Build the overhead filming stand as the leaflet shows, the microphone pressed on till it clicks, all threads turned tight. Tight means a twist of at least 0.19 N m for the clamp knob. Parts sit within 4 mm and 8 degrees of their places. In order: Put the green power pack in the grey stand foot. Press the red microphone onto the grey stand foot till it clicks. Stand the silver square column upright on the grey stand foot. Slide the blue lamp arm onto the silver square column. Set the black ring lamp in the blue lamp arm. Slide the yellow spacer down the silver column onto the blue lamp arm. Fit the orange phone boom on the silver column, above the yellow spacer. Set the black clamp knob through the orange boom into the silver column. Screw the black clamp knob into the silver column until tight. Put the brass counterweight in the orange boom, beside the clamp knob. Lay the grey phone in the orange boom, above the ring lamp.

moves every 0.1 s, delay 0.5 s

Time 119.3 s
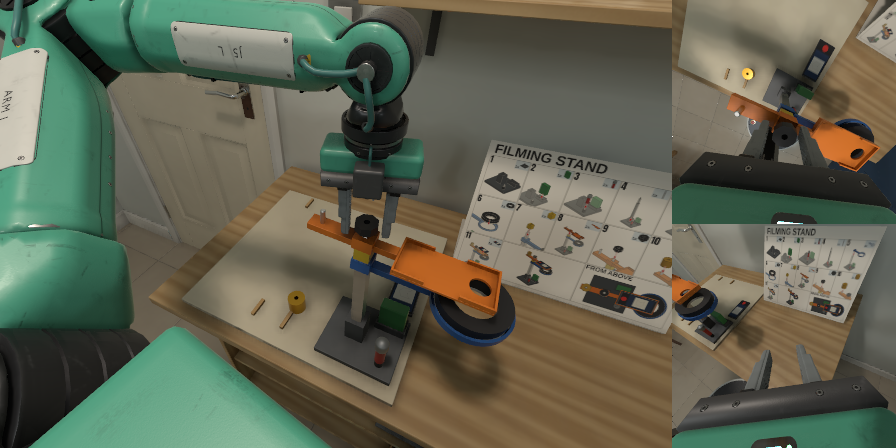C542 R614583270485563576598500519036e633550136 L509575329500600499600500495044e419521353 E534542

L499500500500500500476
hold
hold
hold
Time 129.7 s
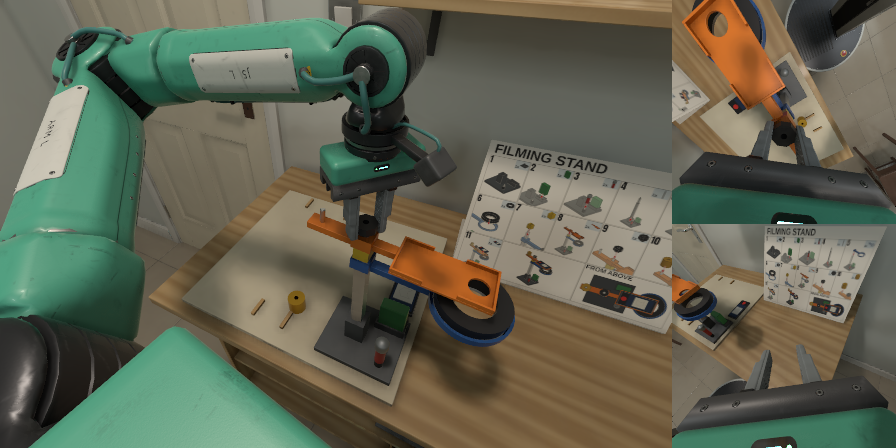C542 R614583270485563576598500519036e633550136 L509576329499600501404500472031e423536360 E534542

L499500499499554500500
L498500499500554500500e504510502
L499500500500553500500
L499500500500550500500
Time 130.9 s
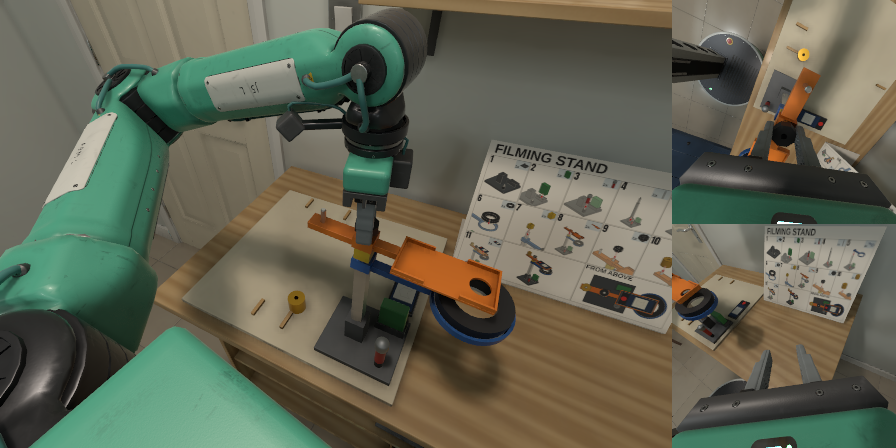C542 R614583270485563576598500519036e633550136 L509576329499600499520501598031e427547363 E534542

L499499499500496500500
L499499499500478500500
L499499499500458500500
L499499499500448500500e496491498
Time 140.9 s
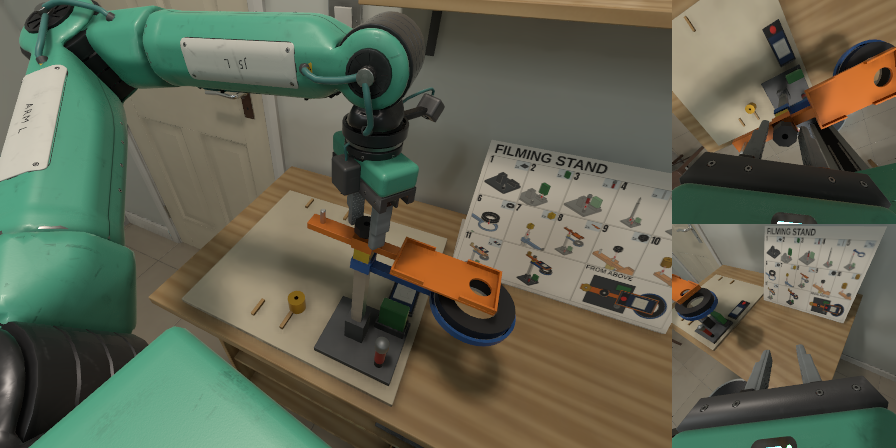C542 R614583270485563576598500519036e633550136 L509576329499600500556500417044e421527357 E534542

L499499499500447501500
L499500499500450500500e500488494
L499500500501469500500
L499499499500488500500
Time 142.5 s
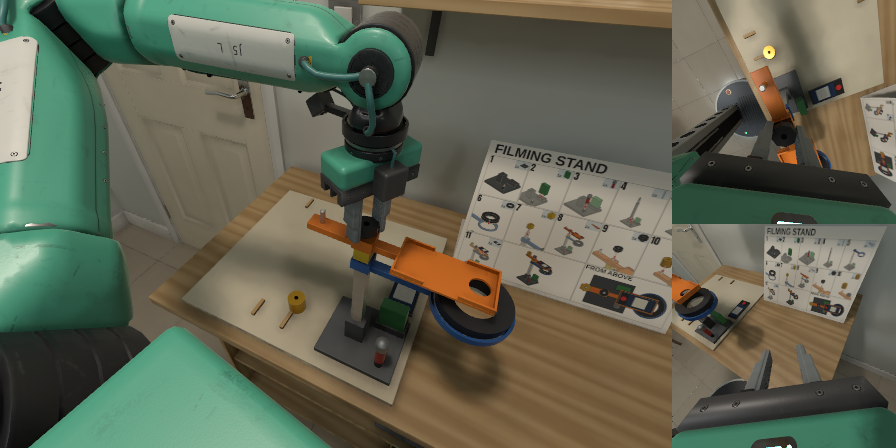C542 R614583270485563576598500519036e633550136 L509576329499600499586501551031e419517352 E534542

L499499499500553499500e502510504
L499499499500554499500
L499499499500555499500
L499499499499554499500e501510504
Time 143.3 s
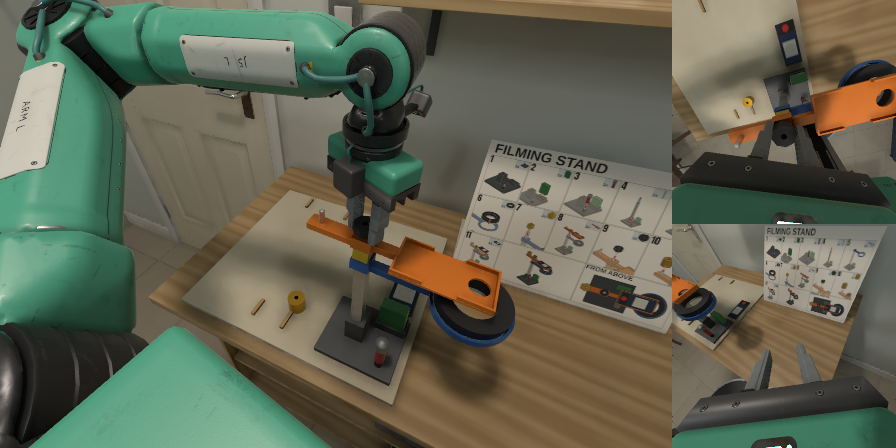C542 R614583270485563576598500519036e633550136 L509576329499600500554501416031e421526356 E534542

L499499499499553499500
L499499499499554499500e502510503
L499499499499554499500
L499499499499554500500
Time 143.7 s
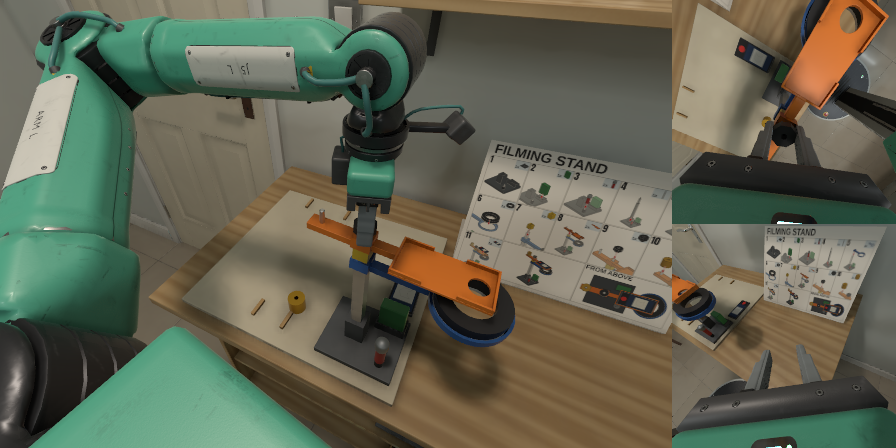C542 R614583270485563576598500519036e633550135 L509576329499600501479500402031e422531358 E534542

L500499499499554500500e503510503
L499499499499554500500
L499499499499554500500
L499499499499554500500e503510503
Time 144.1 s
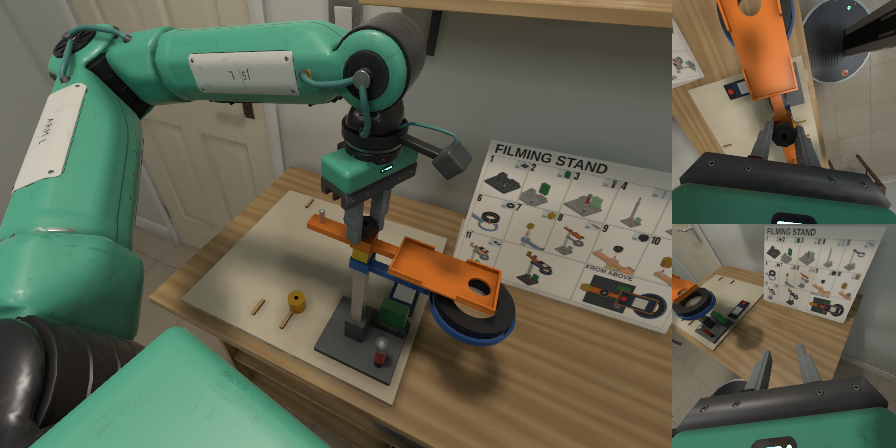C542 R614583270485563576598500519036e633551135 L509577329499600501416500445031e423535359 E534542

L499499499499554500500
L499499499499555500500e503508502
L499499499499554500500
L499499499499554500500
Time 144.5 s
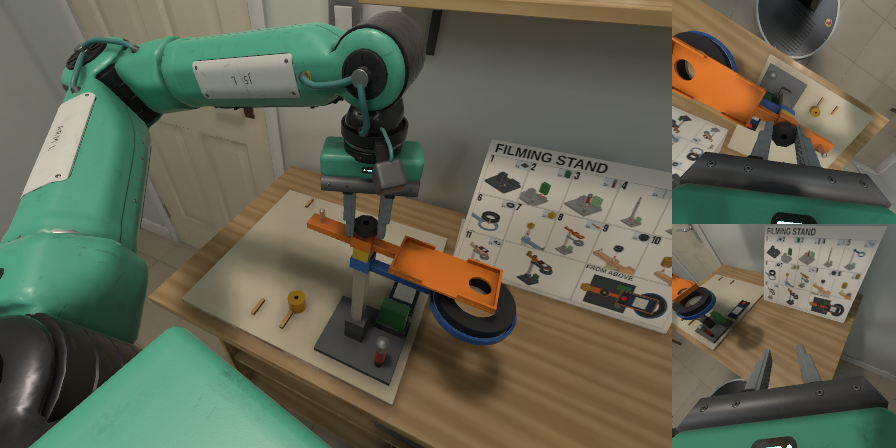C542 R614583270485563576598500519036e633550136 L509576329500600501402499521031e424538360 E534542

L500499499499555500500e505511503
L500499499500551500500
L500499499500534500500
L500499499500514500500
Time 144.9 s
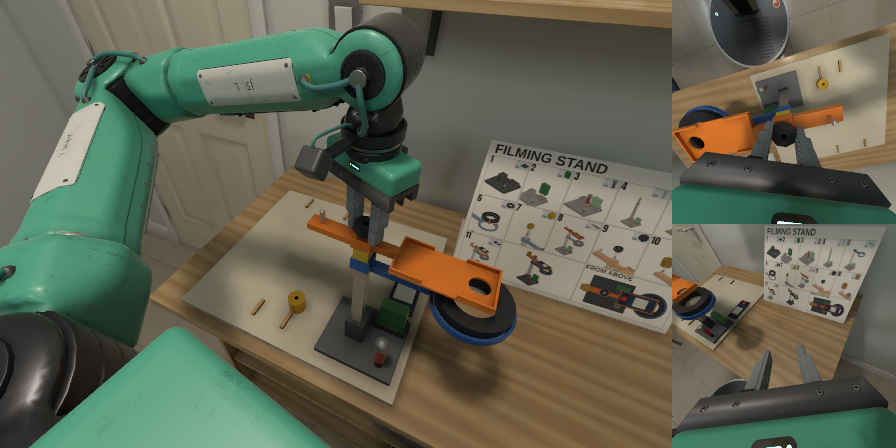C542 R614583270485563576598500519036e633550135 L509577329500600500445500583031e425543361 E534542

hold
hold
L499499499500502500513
hold
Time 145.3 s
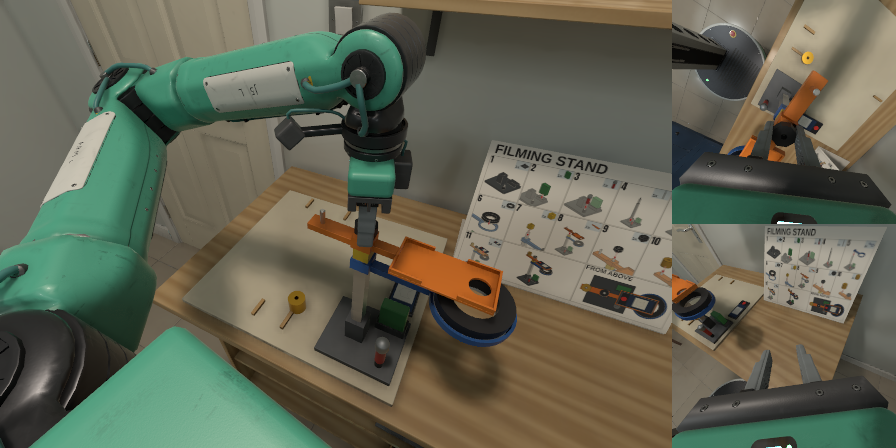C542 R614583270485563576598500519036e633550135 L509577329499600500513500599031e427547362 E534542

hold
hold
hold
hold
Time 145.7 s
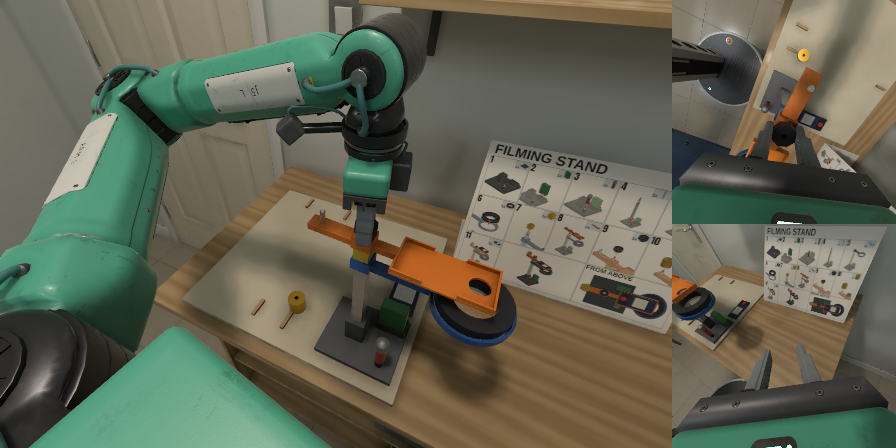C542 R614583270485563576598500519036e633550136 L509577329499600500519500598031e427548363 E534542

L499500500500497500500
L499500500500478500500e498495499
L499499499500458500500
L499499499500449500500
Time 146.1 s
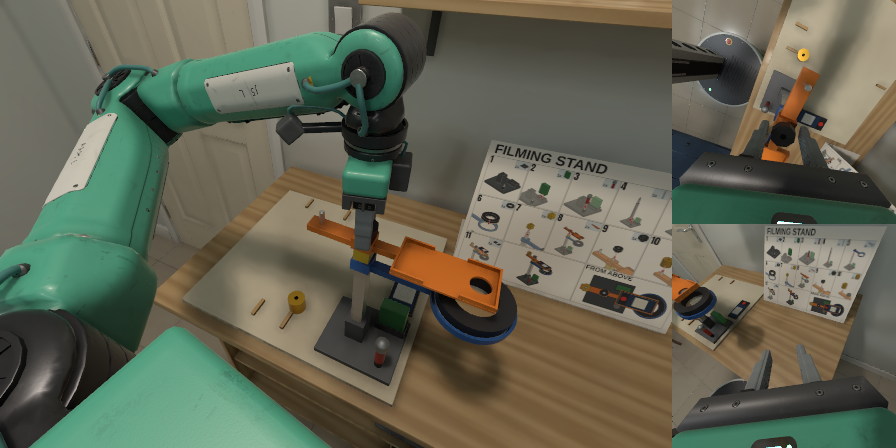C542 R614583270485563576598500519036e633550136 L509577329499600500520500598044e427548363 E534542

L498499499500447500500e496489497
L498500500500446500500
L499499499500447500500
L499499499500446500500e497491498
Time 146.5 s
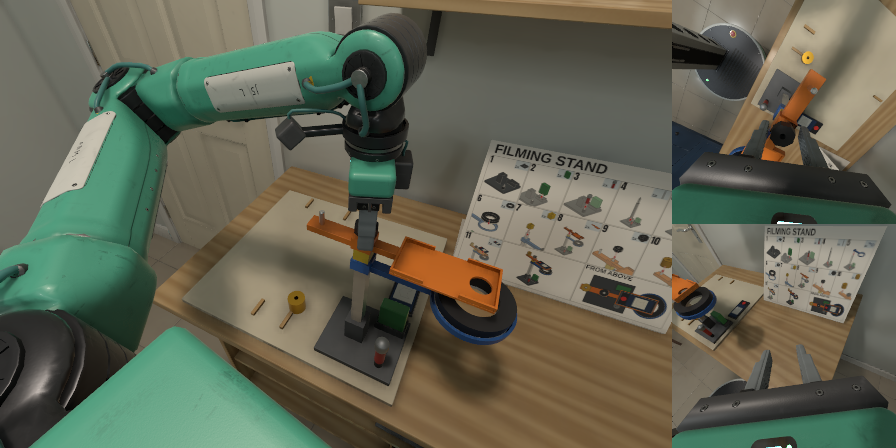C542 R614583270485563576598500519036e633550135 L509577329499600500499500600044e427547363 E534542

L499499500500446500500
L499499500500446500500
L499500499500446500500e497491497
L499500499500447500500
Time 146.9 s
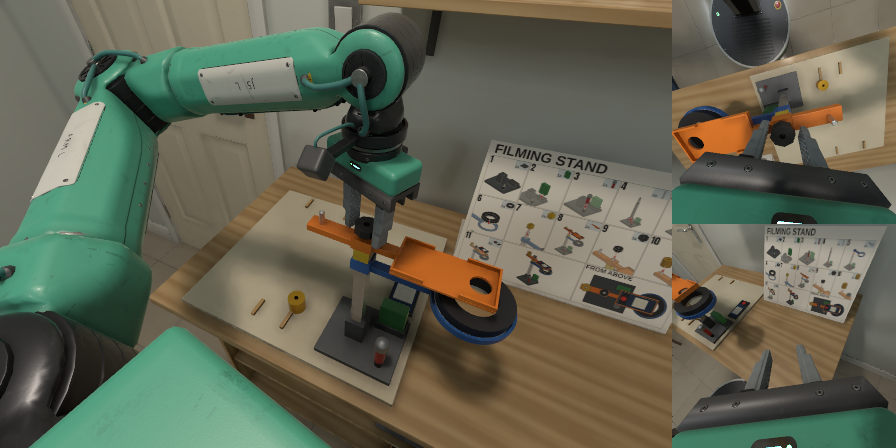C542 R614583270485563576598500519036e633550136 L509577329499600500429500571044e425543362 E534542

L499499499500450500500
L499499500500468500500
hold
hold
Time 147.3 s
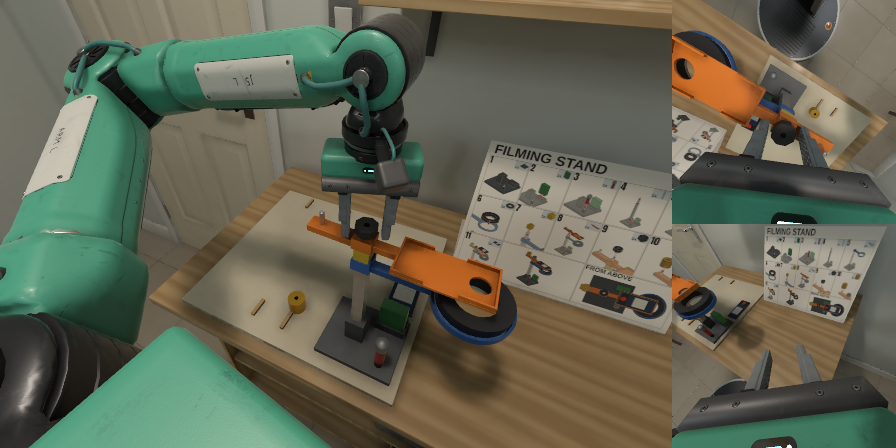C542 R614584270485563576598500519036e633550136 L509577329499600499400499499044e424539361 E534542

L499499499501500500476
hold
hold
hold
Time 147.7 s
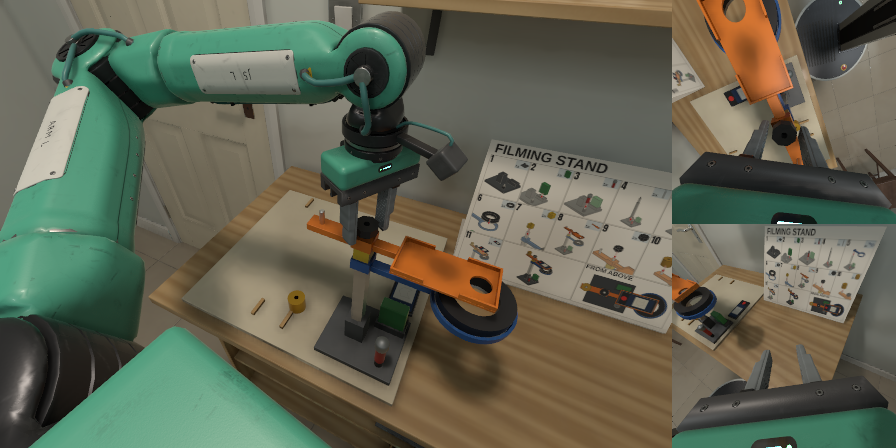C542 R614583270485563576598500519036e633550136 L509576329499600499417499445044e423536360 E534542

L499499499500503500500
L499499499500518500500e500501501
L499499499500535500500
L499499499500545500500
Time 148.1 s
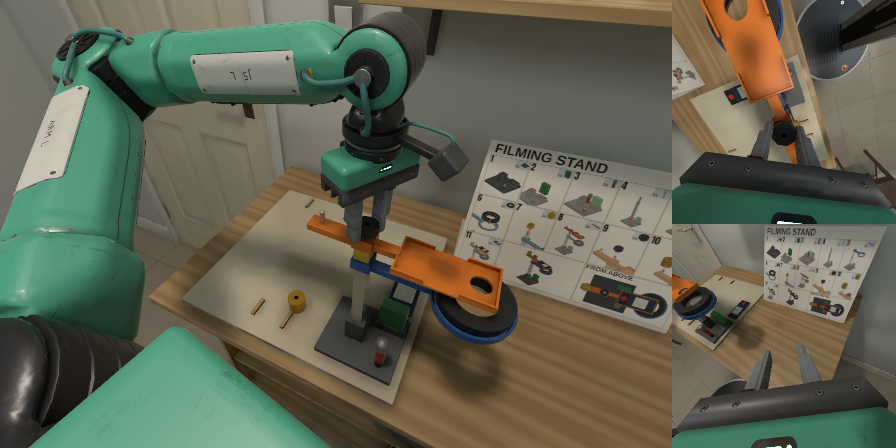C542 R614583270485563576598500519036e633550136 L509576329499600500417499444031e423536360 E534542

L499499499500547500500e501508503
L499499499500547499500
L499499498500544499500
L499499498500530499500
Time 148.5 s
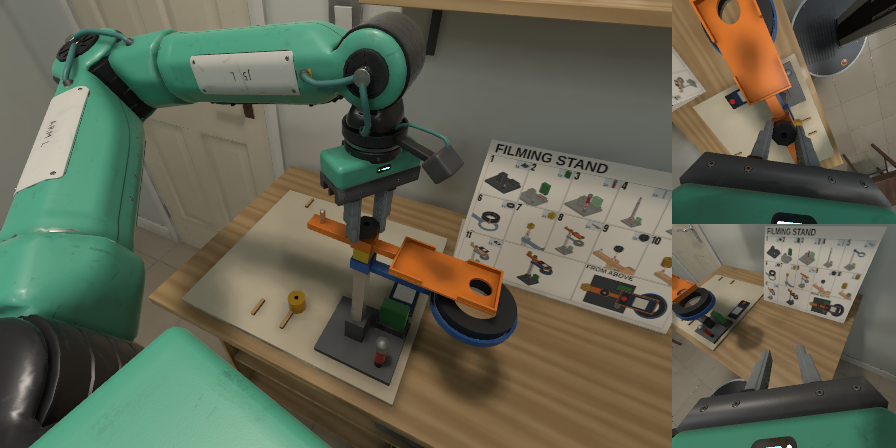C542 R614583270485563576598500519036e633550135 L509577329499600500409499458031e423536359 E534542

hold
L500500500500504500500
hold
hold
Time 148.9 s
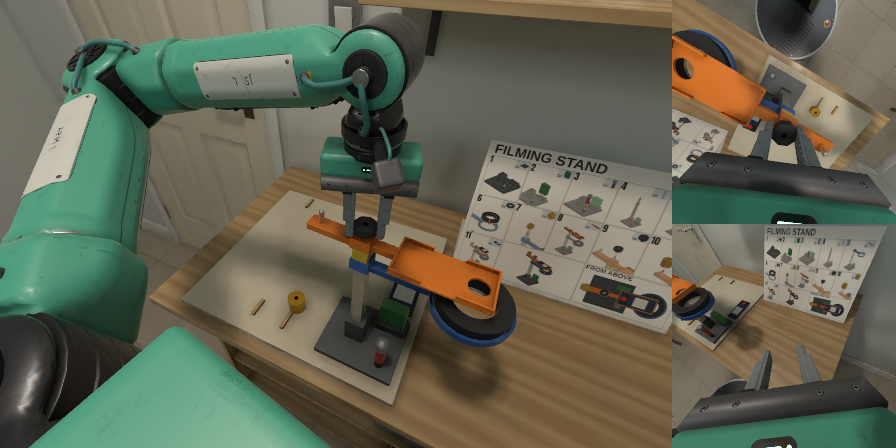C542 R614583270485563576598500519036e633550135 L509577329499600500402499520032e423539360 E534542

L499500500500515499500e501500499
L499500500500526499500
L499500499500521500500
hold
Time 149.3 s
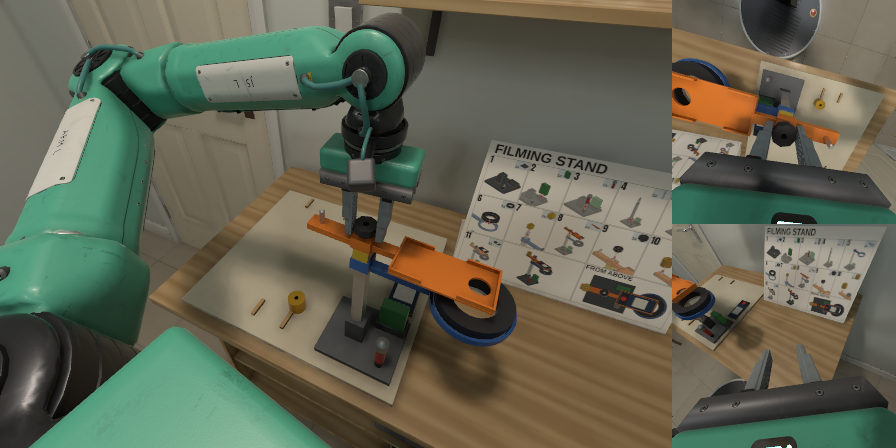C542 R614583270485563576598500519036e633550136 L509577329499600499407499536033e424541361 E534542

hold
L499499499500501499500
hold
L500499499500505499500
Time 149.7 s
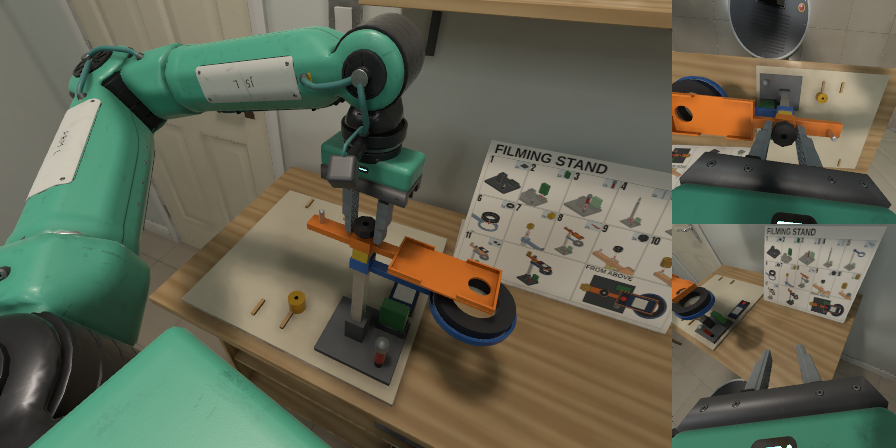C542 R614583270485563576598500519036e633550136 L509577329499600499417500556034e424541361 E534542

L500499499500524499500
L499499500500540499500
L499500500500531500500e502504501
L499500499500514500500
hold
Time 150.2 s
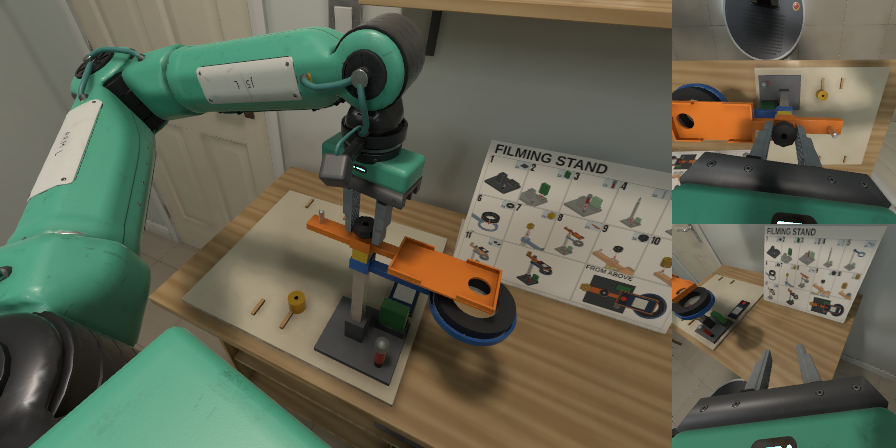C542 R614583270485563576598500519036e633550136 L509577329499600499419500559033e424541361 E534542

hold
R495501503502498500500 L499500499500495500500
R490502506504496500500 L499500499500489500512
R483504510506493501500 L499500499500491500500
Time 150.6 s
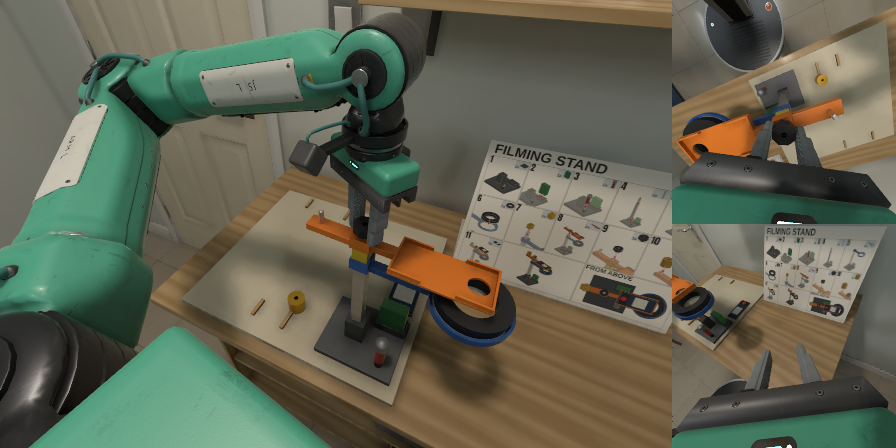C542 R614583270485563576598500519036e633550135 L509577329499600500447500585032e425544362 E534542

R478506513508489502500 L498499500500492499500
R474508516510487503500 L499499500500477499500
R471509518511486504500 L499499499500459500500
R470510518510486504500 L499499499500449500500e498489497
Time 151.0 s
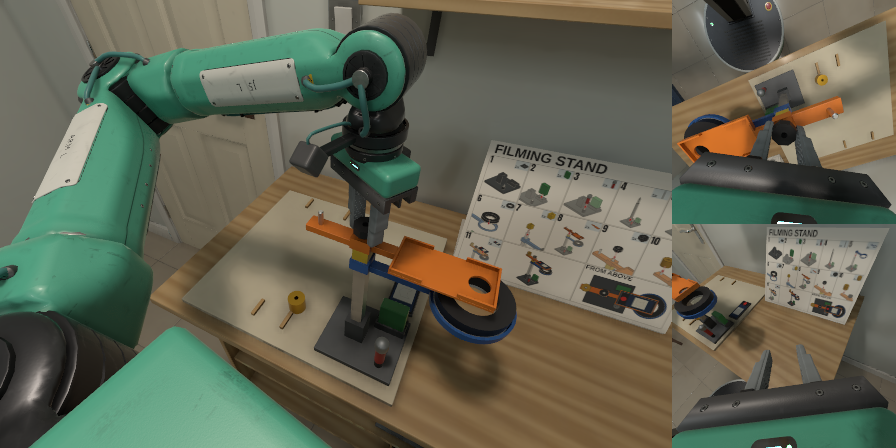C542 R613584271483562577598500521036e633551136 L509577329499600500444499583035e425543362 E534542

R470510518510485505500 L499499499500446500500
R470509517510485506500 L499499500500446500500
R469509517510486506500 L499500500500447500500e497492498
R469509517510486506500 L499500499500446500500
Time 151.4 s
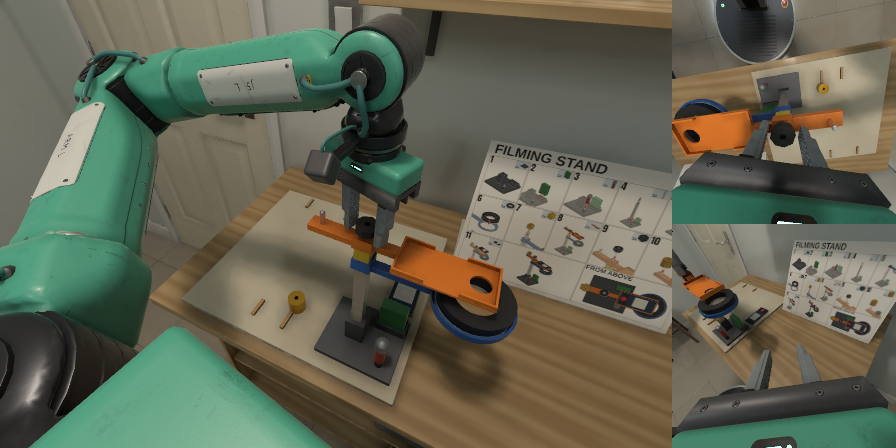C542 R603587277468551580593500537036e637554140 L509577329500600500424500565044e425543361 E534542

R470509516509485507500 L498499499500446500500e497490497
R470509516509485507500e505542535 L499499499500446500500
R470509516509485508500e502544535 L499499499500447500500
R471509515508486508500e497547536 L499499499500447500500
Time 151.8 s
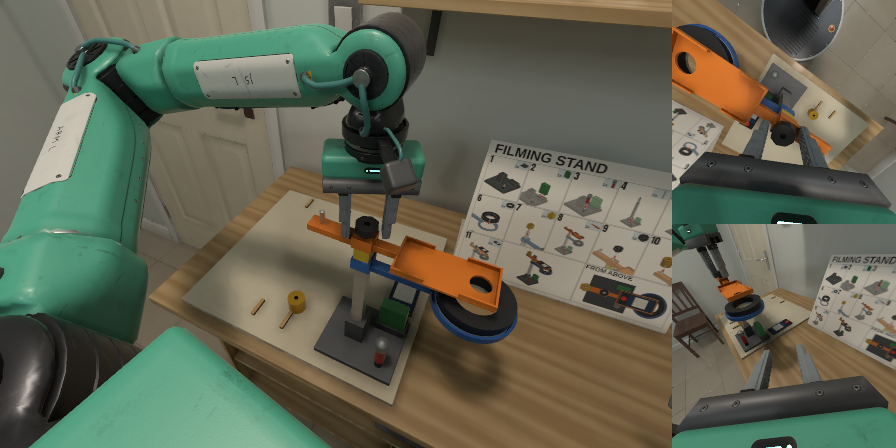C542 R590591284448536577583501556036e643564151 L509577329499600500400499493044e424539360 E534542

R472508515507486508500e493547537 L499499500500450500476
R471507515506487508500 L499500499500467500500
R472506514505489507500
R473505513504492505500
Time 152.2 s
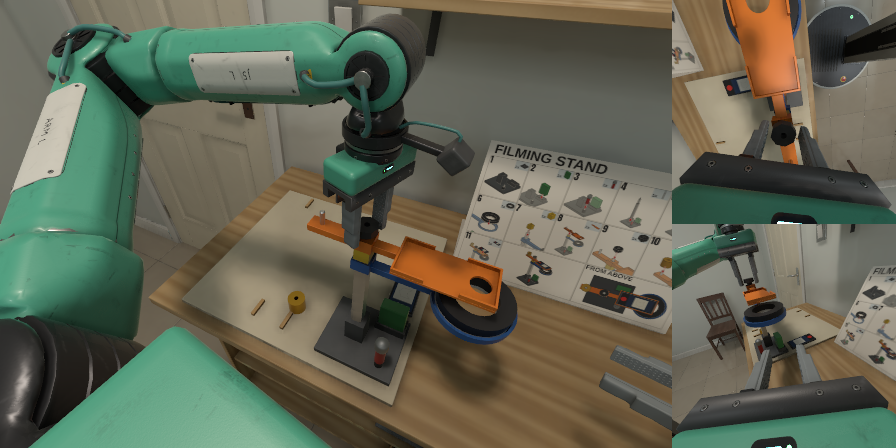C542 R578596291429519568569500573036e646580164 L509577329499600500435499424044e422534359 E534542

R475503512502494503500
R476501511501497502500
R478499511501498501500
R482499508
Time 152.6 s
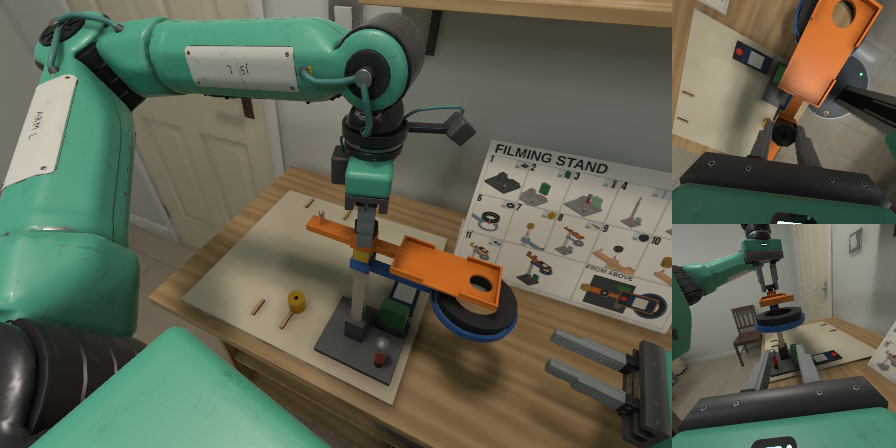C542 R566599298415503553553500585036e644599180 L509577329499600499487499401031e422531358 E534542

R488499506
R494499502
L499499499
hold
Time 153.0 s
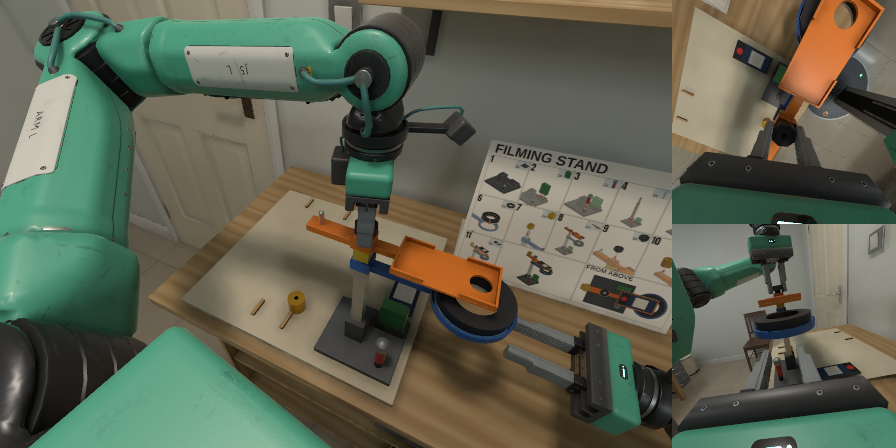C542 R555601303411497546546500589036e640609191 L509577329499600500487499401031e422531358 E534542

hold
hold
hold
hold
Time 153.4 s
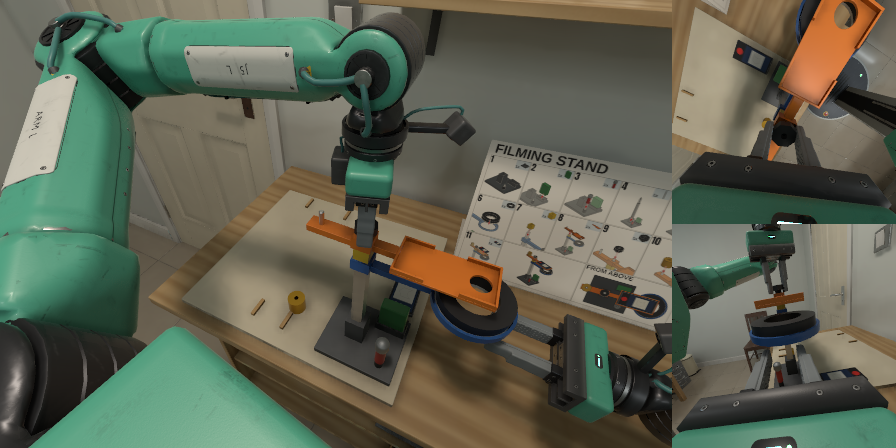C542 R551600305411497546546500589036e639611197 L509577329499600500487499401031e422531358 E534542

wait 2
R500497501
R500495503
R500494504
R500493502
R500493501
R500495499
R500496499
R500496499
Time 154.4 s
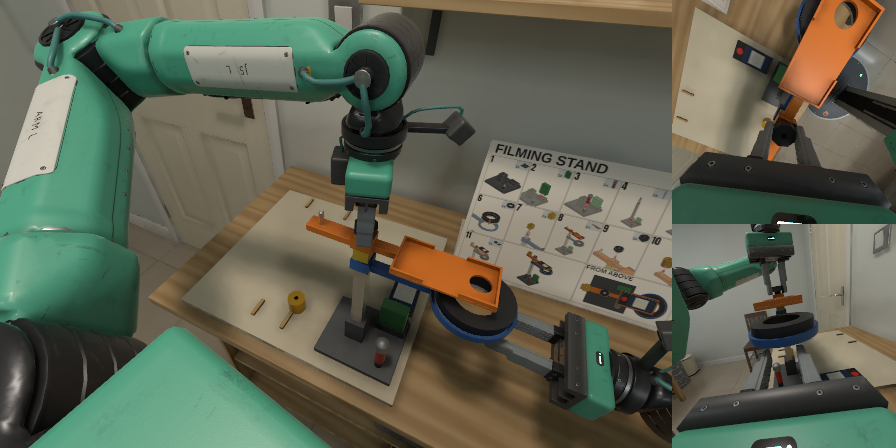C542 R551599306411497546546500589036e639611197 L509577329499600500486499401031e422531358 E534542

hold
hold
L500499498
hold
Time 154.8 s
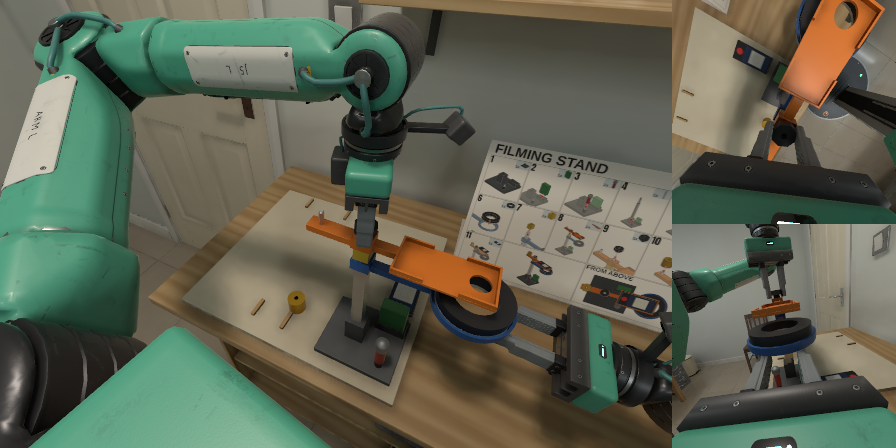C542 R551597307411497546546500589036e640610199 L509577329499600499486499401031e422531358 E534542

hold
R499498499 L500499499500500500500
R499497499 L500499499500502500500
L500499498500510500500
L500499498500518500500
L500500498500523500500
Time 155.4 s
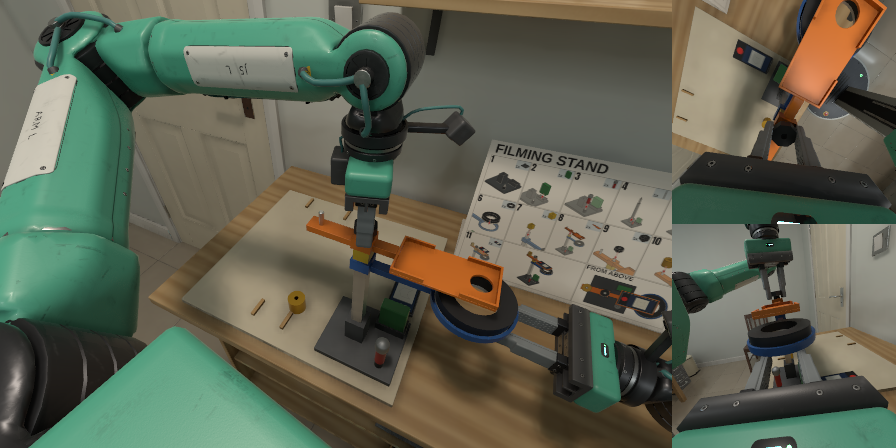C542 R552597307411498546546500589036e640609199 L509577329499600500487500401031e422531357 E534542

L500500499500523500500e502502501
L501500498500515500500
L500499498500508500500
hold
hold
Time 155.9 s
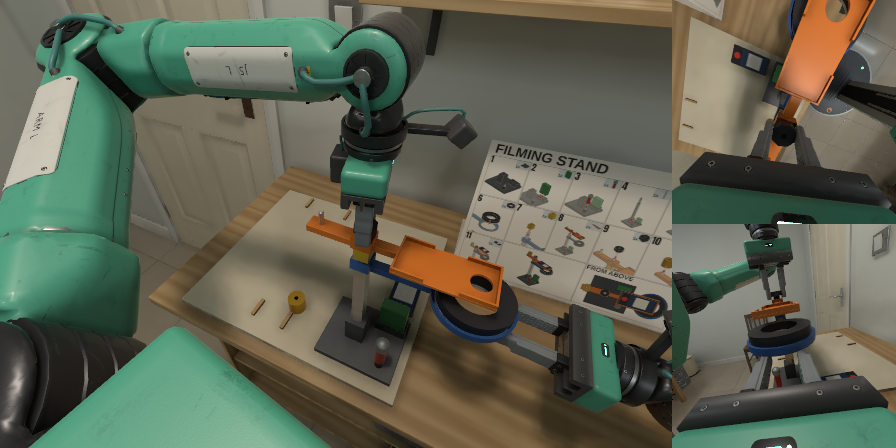C542 R552596307411498546546500589036e640609199 L509576329499600500474500403031e422532358 E534542

L500499499500494500500
L500499499500486500500
R500501499 L500499499500488500500
R500504498
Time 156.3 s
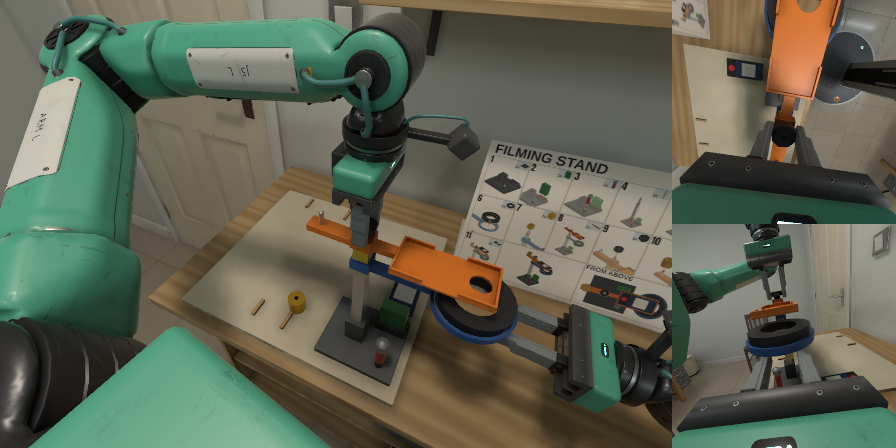C542 R551596307411498546546500589036e640609199 L509577329499600500456499410032e422532358 E534542

R499507498
R499508499
L499499499
hold
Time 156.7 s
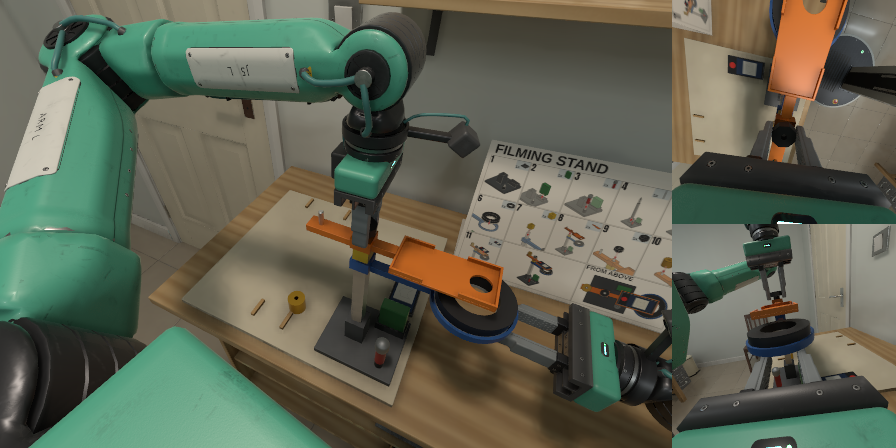C542 R551596307411498546546500589037e640609199 L509577329499600500464499407032e422532358 E534542

R500500499
hold
hold
hold
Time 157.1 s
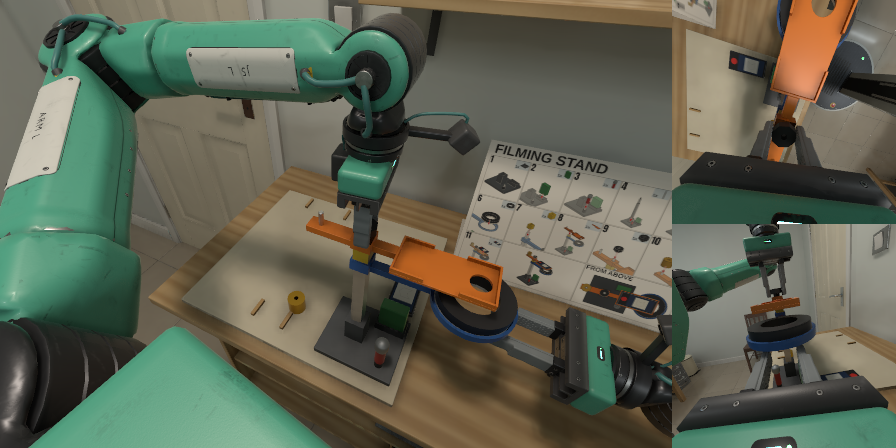C542 R551599307411497546546500589036e639611198 L509577329499600500468499405032e422532358 E534542

L499499499500500500512
hold
hold
hold
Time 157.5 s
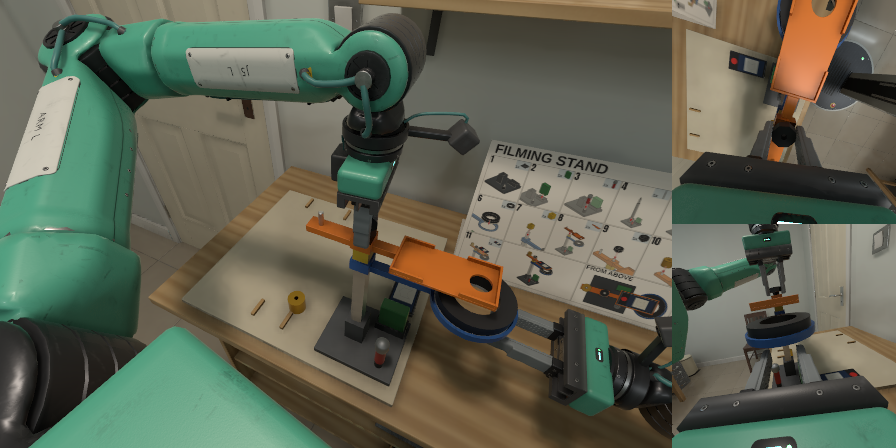C542 R552600307411497546546500589036e639611198 L509577329499600500468500405032e422532358 E534542

R503499497 L500495499
R509499494 L500488499
R517499490500501500500e505492484 L498480499500499499500
R524499486499502499500e506488477 L496473500500499498500
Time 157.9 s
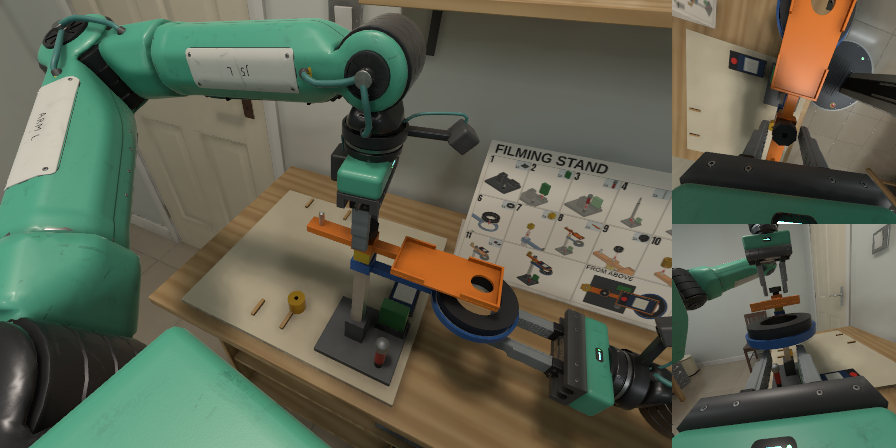C542 R552600307411497546546500589036e639611198 L509577329499600500468499405044e422532358 E534542

R529497483498504497500e508482470 L488475504499498495518
R531495481497508495500e510474465 L477485508497495491500
R529493481496511493500 L468501512496494487500
R527491482494513491500 L464514515496493485500
R527490483493514491500 L466526514496493486500
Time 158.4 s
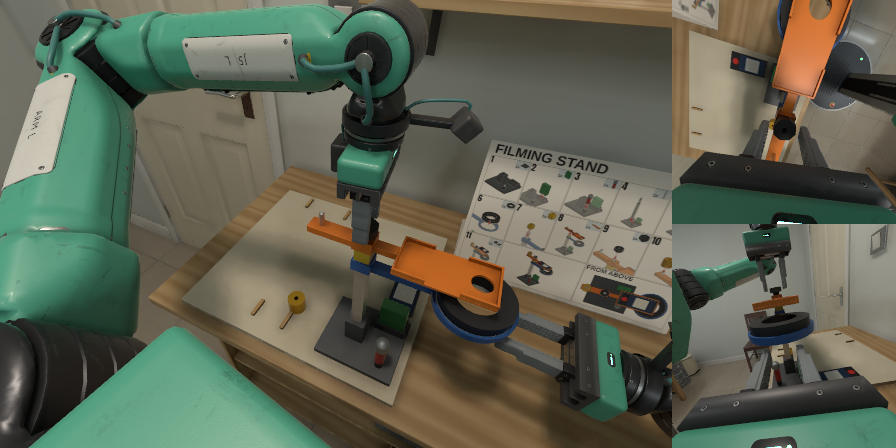C542 R555599305411497546546500589036e640609194 L509572329500600500468500405044e422530357 E534542

R527490483493514492500 L470535512497494488500
R528491483492514492500 L475540510498495489500
R528491482492514492500 L478543508498495490500
R528490482492514493500 L480545507499496492500
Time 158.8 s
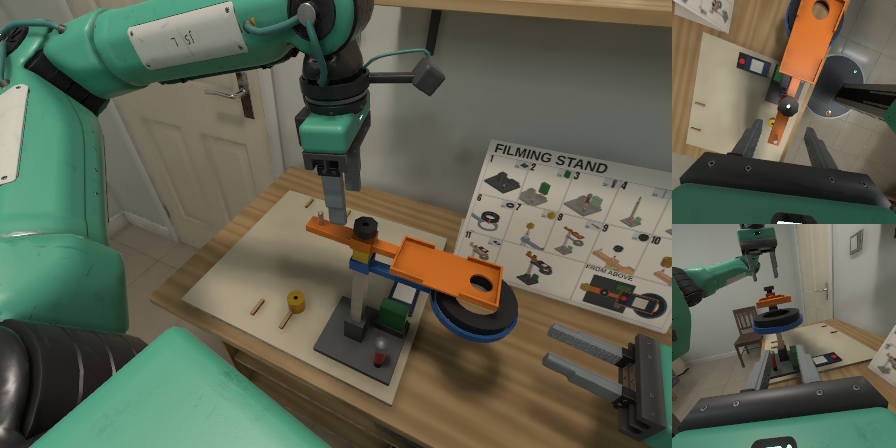C542 R568598298417506555556500583036e644598180 L500566332512599497474500403062e405535352 E534542

R528490481491514494500 L481546507499496493500
R528490481490514494500 L483546507499496493500
R529490481490515494500 L483547507499496493500
R528491481490514495500 L484546507500497493500e482506469
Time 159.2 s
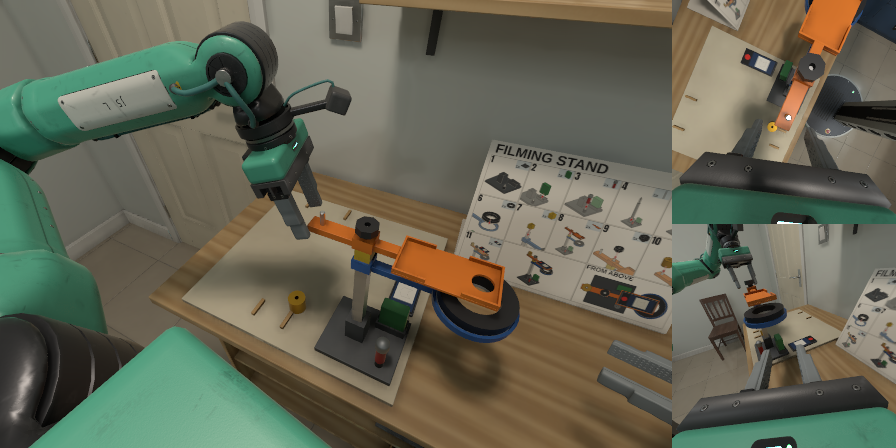C542 R580594291432522570571500570036e647579164 L488580338531595494483500402062e381551337 E534542

R528491480490514496500 L484545507500497493500e486506472
R526491481490514496500 L487541506500497494500
R524491483491513497500 L492536504500498496500
R522493485492511498500 L497533502500498497500
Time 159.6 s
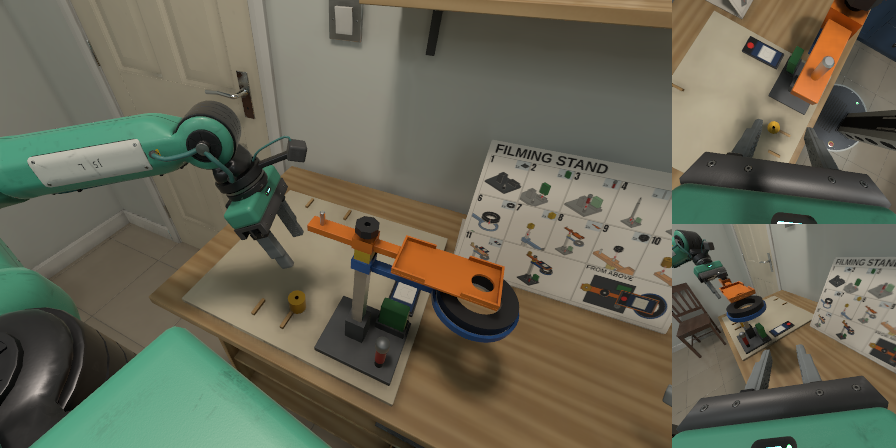C542 R593590284450538578584500554036e643564151 L480600341542591494488499401062e367558321 E534542

R518494487493508498500 L503528501
R513495490495506498500 L505521500
R508496493496504499500 L504514499500500500500
R504498496498503500500 L502507498
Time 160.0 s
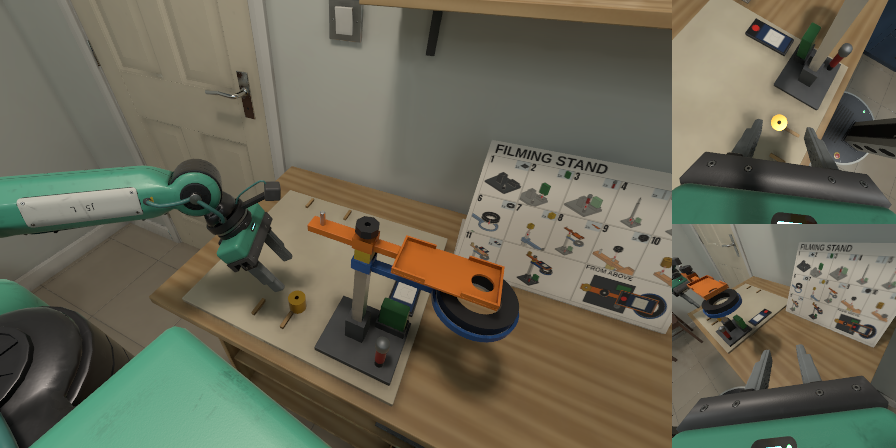C542 R605587276470553580594500535036e638555141 L474620344551586496493500400062e361560310 E534542

L501502499
hold
hold
hold
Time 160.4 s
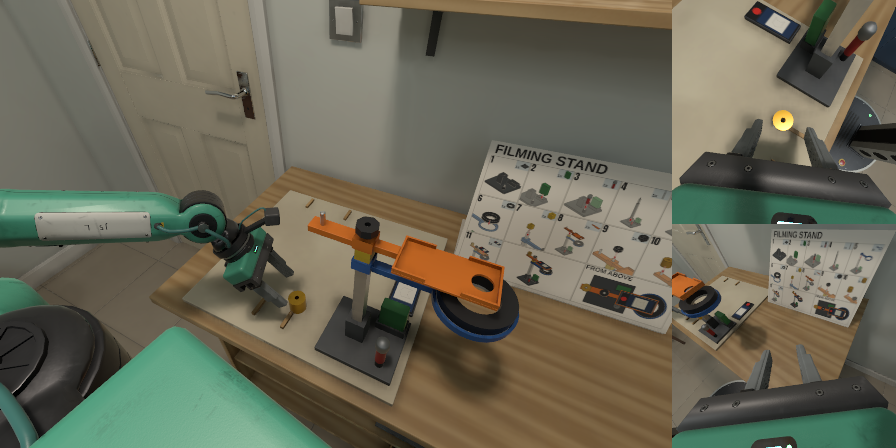C542 R613584271483561577598500522036e634552136 L474632345553585497494500400062e362560313 E534542

hold
hold
hold
L502505499
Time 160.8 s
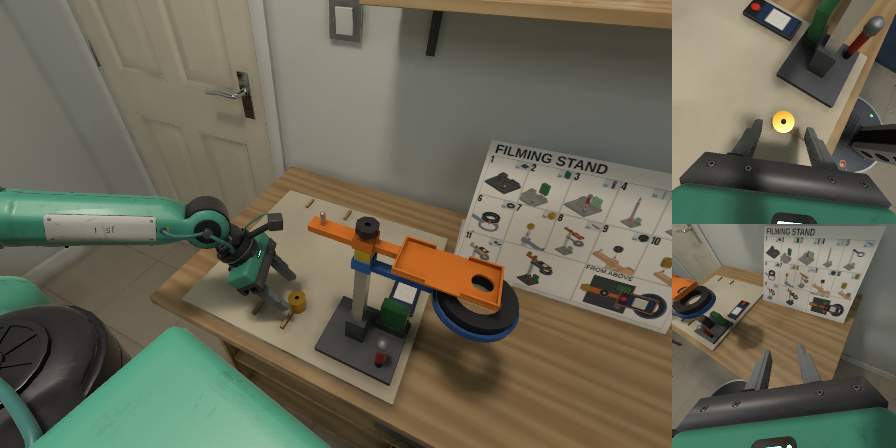C542 R614584270485563576598500519036e634551136 L475634345553585497494500400062e363560314 E534542

L504510499
R500499499 L506514499
L506515499501501499500
L506514499
L505511499
L504509498
L503507499
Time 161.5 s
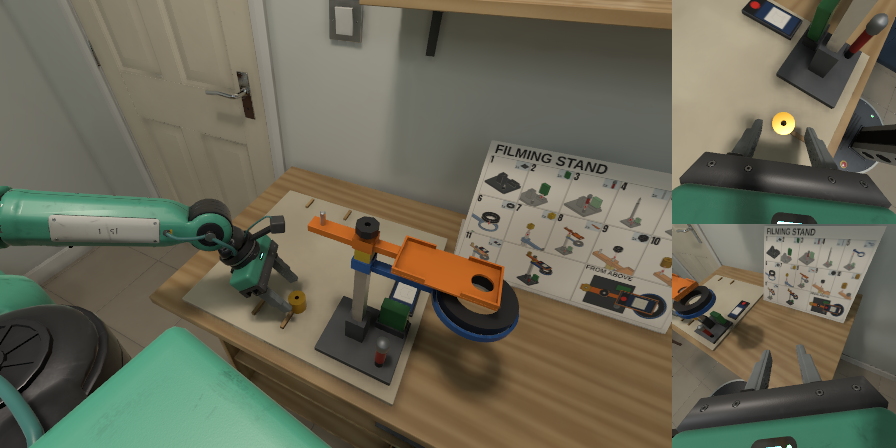C542 R614584270485563576598500519036e634551136 L476637345553585496494500400062e364560316 E534542

hold
L500501499
hold
L499499499500500500460
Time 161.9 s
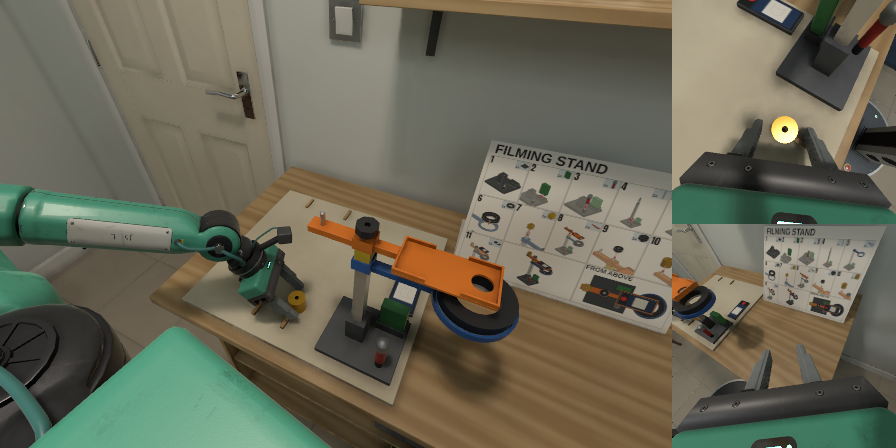C542 R614584270485563576598500519036e634551136 L478642345554584497493501400062e367560321 E534542

L500499500500500500460
L500499500500500500460
L499500500500500500466
hold
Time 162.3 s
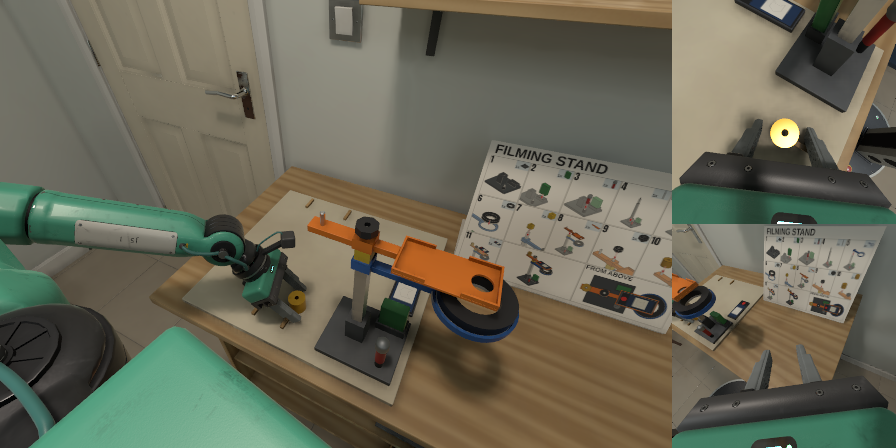C542 R614584270485563576598500519036e634551136 L479645344554584497493501400062e368560323 E534542

hold
L499495500
L499488500
L500478499
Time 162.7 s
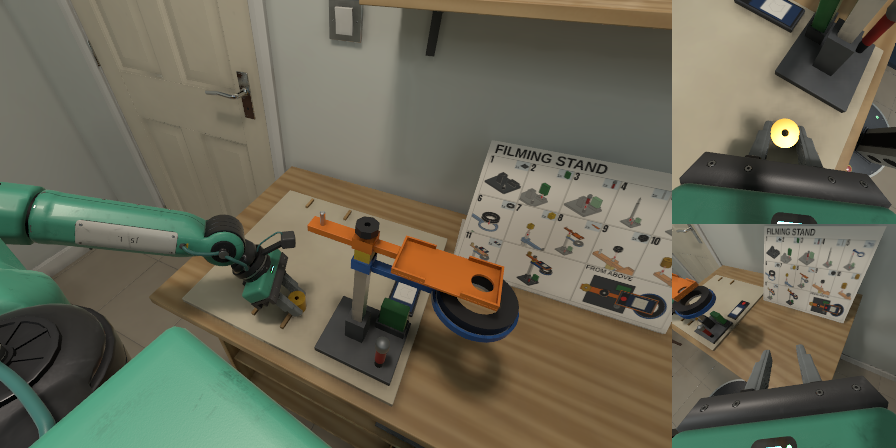C542 R614584270485563576598500519036e634551136 L479645344554584496493500400034e368560323 E534542

L500468498
L500458499
L500451499500500500500
L500447499e493502488
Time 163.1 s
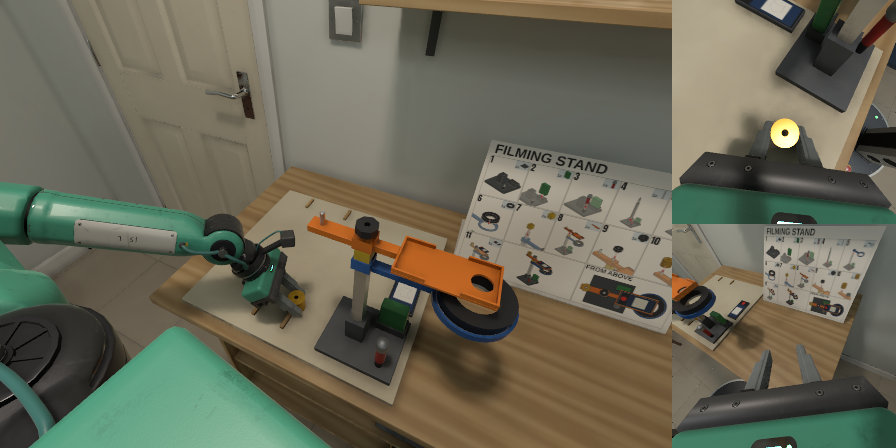C542 R614584270485563576598500519036e634551136 L479644345554584497493500400034e368560322 E534542

L500446499e495503491
L500445500500500500500e498504496
L500445499
L500446499
